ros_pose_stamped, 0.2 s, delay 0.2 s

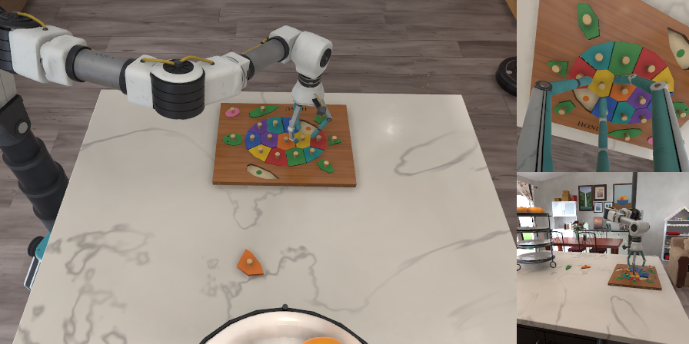R 340 -772 49, -1 1 -100, -23 97 1, 45, tips 0 -29 199, 25 15 199, -25 15 199. Base. Camera -501 -992 1013, 55 24 -80, 39 -92 0
pose: {position: {x: 0.3405, y: -0.7722, z: 0.0491}, orientation: {x: 0.114, y: -0.993, z: -0.004, w: 0.003}}
gripper: {position: 0.0452}
thumb: {thumb_x: 0.0000, thumb_y: -0.0291, thumb_z: 0.1995}
index: {index_x: 0.0252, index_y: 0.0146, index_z: 0.1995}
middle: {middle_x: -0.0247, middle_y: 0.0147, middle_z: 0.1994}
base: {forward: 0.0000, left: 0.0000, turn_left: 0.000}

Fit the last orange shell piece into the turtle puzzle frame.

pose: {position: {x: 0.2592, y: -0.7750, z: 0.0688}, orientation: {x: 0.097, y: -0.995, z: -0.004, w: 0.003}}
gripper: {position: 0.0500}
thumb: {thumb_x: 0.0000, thumb_y: -0.0311, thumb_z: 0.1997}
index: {index_x: 0.0273, index_y: 0.0159, index_z: 0.1991}
middle: {middle_x: -0.0267, middle_y: 0.0160, middle_z: 0.1996}
base: {forward: 0.0000, left: -0.0001, turn_left: 0.000}
